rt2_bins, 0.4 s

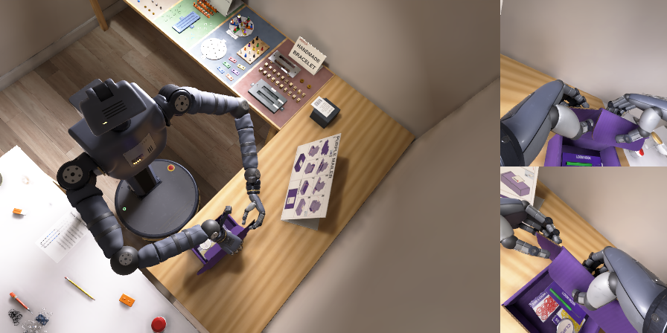R 578 38 187, -15 11 -98, 97 21 -13, 35, tips 16 22 124, 21 71 124, 4 72 125, -13 69 122, -27 71 109. L 586 132 192, 17 -96 -24, -98 -17 0, 20, tips 15 -29 124, 21 -64 125, 4 -64 125, -13 -65 122, -27 -67 109. Base. Camera 677 -174 1683, -17 32 -93, 73 68 10

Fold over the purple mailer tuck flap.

0 132 127 126 131 120 129 170 128 128 128 128 128 128 128 128 128 128 128 128 128 128 128 128 128 128 128 128 128 203 128 128 128 128 128 128 128 128 128 128 128 128 129 129 128 128 128 128
